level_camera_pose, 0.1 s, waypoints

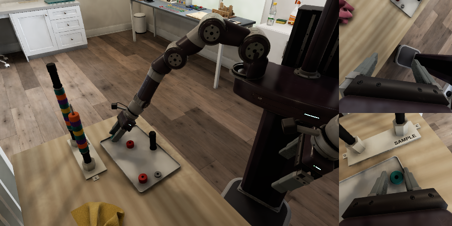R -266 729 800, -63 73 -27, -39 1 92, 45. L 277 436 358, -29 92 28, 47 -12 87, 94. Base. Camera 763, 0 60 80, 100 0 0
R433682450437573473461501592045 L569609340471592528547488587094 B500500500

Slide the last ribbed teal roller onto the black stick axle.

R434682450 B501500500
